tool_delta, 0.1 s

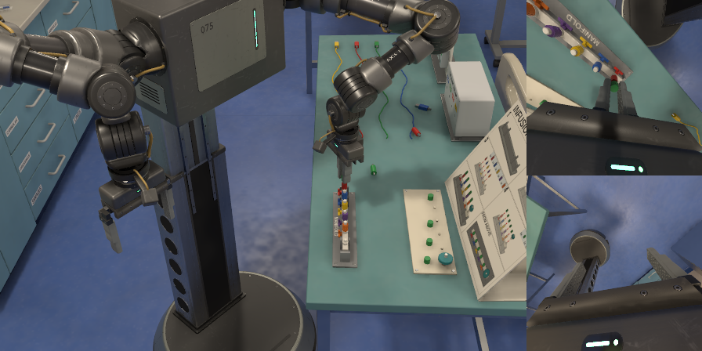R -268 796 874, 0 100 0, -71 0 -71, 110. L 150 1045 1315, 0 100 0, -40 0 92, 14. Camera 1138, -4 62 79, 100 6 0

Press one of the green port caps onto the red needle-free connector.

R500500500 L500500505500500500486
